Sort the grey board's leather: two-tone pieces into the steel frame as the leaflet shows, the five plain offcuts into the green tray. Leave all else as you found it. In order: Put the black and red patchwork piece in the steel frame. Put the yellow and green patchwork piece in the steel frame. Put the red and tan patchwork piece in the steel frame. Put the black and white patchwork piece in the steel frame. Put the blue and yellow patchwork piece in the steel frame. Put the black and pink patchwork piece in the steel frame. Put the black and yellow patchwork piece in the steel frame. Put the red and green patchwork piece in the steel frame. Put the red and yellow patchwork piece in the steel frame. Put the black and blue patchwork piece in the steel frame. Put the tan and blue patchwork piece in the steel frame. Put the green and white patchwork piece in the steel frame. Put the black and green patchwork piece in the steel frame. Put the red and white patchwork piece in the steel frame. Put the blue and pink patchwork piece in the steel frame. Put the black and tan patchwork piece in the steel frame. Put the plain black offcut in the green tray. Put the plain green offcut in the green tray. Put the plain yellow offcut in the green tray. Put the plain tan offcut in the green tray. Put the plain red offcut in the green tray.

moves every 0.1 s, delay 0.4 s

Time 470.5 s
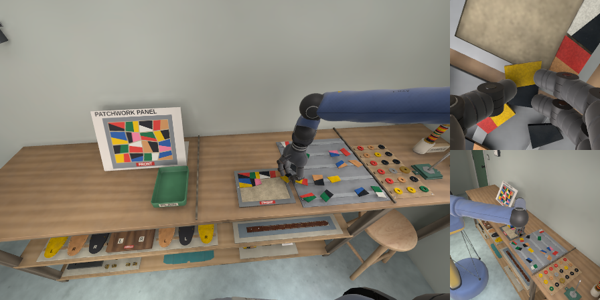C545 R572670377501600499459501591017t500479676i515519678m485519677e660547331 E495545

hold
R499500499
R498502498
R499502498e499500500
R499501499501500500500
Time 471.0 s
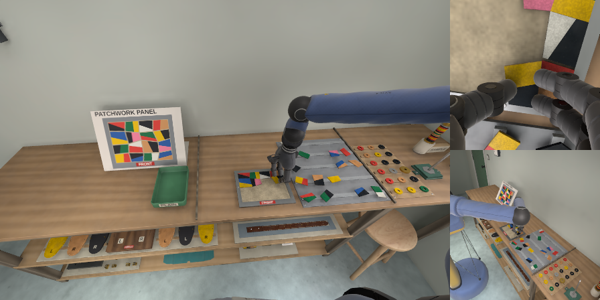C545 R564672377500600499482501598017t500479676i515519678m485519677e655550336 E495545

R499500499
R500501499
R500501499
R499500499
R500499500
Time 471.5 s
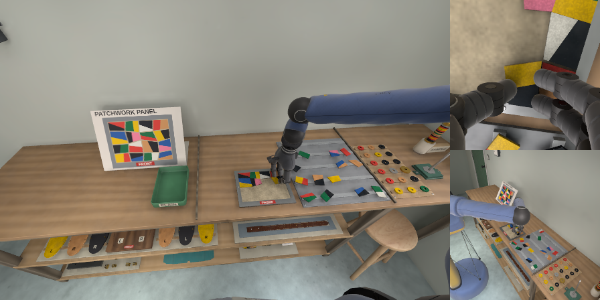C545 R564673377500600500481500598017t500479676i515519678m485519677e655549336 E495545

R501498502
hold
hold
hold
Ri500494498m500495498
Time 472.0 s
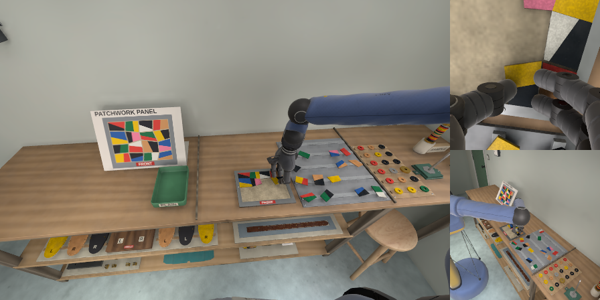C545 R564674377500600500481500598017t500479676i515519678m485519677e655550336 E495545

Rt500503498i500498499m500499499
R499499499500500499500t500498500i500503500m500503500
Rt500496500i500504500m500505500
Rt500496501i500505500m500505501
R500498499m500503501
Ri500504501
R499498499i500501500
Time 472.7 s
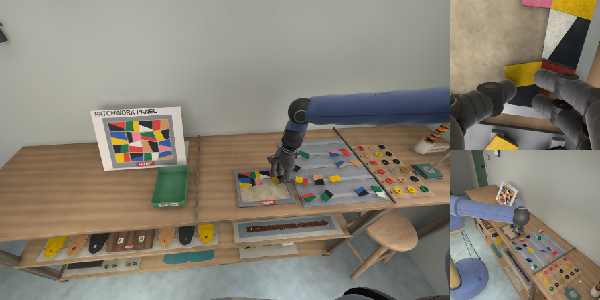C545 R564674378501600500481501598018t500479676i515519678m485519677e655550336 E495545

R499496499
R499491499i500499500
R502486496t500502500i500499500m500498500
R506483492500499500500t500505498i500497499m500496499
R515482485500498500500t500502500i500499500m500498500
